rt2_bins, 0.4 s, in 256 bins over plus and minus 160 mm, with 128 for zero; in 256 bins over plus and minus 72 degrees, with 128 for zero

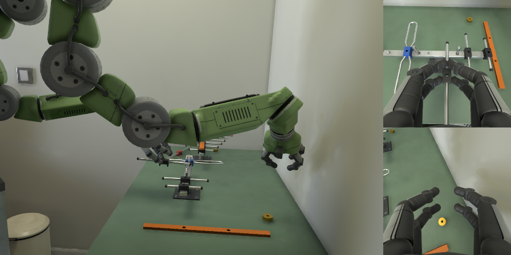R 605 -333 176, 64 30 -70, 42 -91 0, 26, tips 18 -21 147, 18 21 147, -18 21 146, -18 -21 147. L 416 -14 144, 48 -50 -72, -72 -69 0, 0, tips 18 6 146, 18 -7 146, -18 -15 146, -18 15 146. Base. Camera -178 -788 444, 66 72 -20, 74 -67 4

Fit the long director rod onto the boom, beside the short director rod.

0 128 128 128 128 128 128 203 128 128 128 128 128 128 128 128 128 128 128 128 148 106 127 127 126 128 255 128 128 128 128 128 128 128 128 128 128 128 128 128 128 128
